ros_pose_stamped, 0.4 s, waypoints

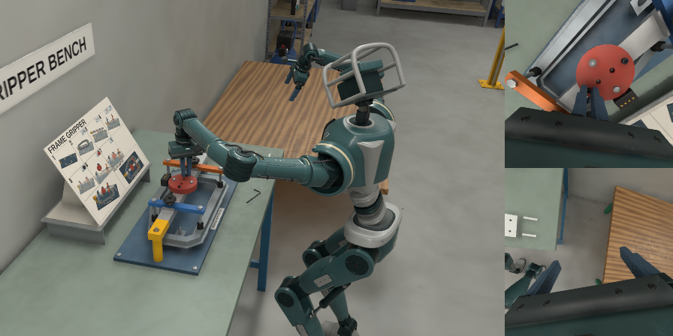R 477 -340 255, 40 -4 -92, 61 -73 30, 110. L 506 374 164, -1 1 -100, 59 81 1, 9. Base. Camera -434 1545 1086, 43 -74 -51, -85 -52 5
right_pose: {position: {x: 0.4769, y: -0.3404, z: 0.2545}, orientation: {x: 0.913, y: 0.353, z: 0.184, w: 0.093}}
right_gripper: {position: 0.1100}
left_pose: {position: {x: 0.5058, y: 0.3737, z: 0.1639}, orientation: {x: -0.310, y: -0.951, z: -0.005, w: 0.006}}
left_gripper: {position: 0.0087}
base: {forward: 0.0000, left: 0.0000, turn_left: 0.000}

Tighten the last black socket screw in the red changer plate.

right_pose: {position: {x: 0.4768, y: -0.3404, z: 0.2546}, orientation: {x: 0.913, y: 0.353, z: 0.184, w: 0.093}}
left_pose: {position: {x: 0.5057, y: 0.3737, z: 0.1640}, orientation: {x: -0.661, y: -0.750, z: -0.001, w: 0.006}}
left_gripper: {position: 0.0000}
